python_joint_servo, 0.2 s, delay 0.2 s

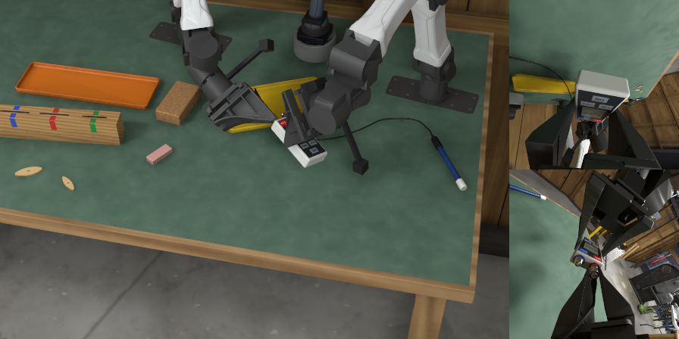R joints 33 15 135 -44 65 114, 391 50 137, 49 84 -25, 56 -7 83, 14. L joints 14 19 89 68 44 -107, 413 116 116, -13 -72 -69, 87 -42 28, 55. Camera 1505 527 1250, -63 -29 -72, -39 92 -4
right.servo_j([0.585, 0.258, 2.357, -0.761, 1.127, 1.990])
right.gripper.move(0.014)
left.servo_j([0.240, 0.336, 1.545, 1.192, 0.760, -1.865])
left.gripper.move(0.055)

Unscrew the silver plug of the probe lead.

right.servo_j([0.584, 0.258, 2.350, -0.761, 1.126, 1.876])
right.gripper.move(0.004)
left.servo_j([0.241, 0.336, 1.545, 1.199, 0.769, -1.868])
left.gripper.move(0.044)
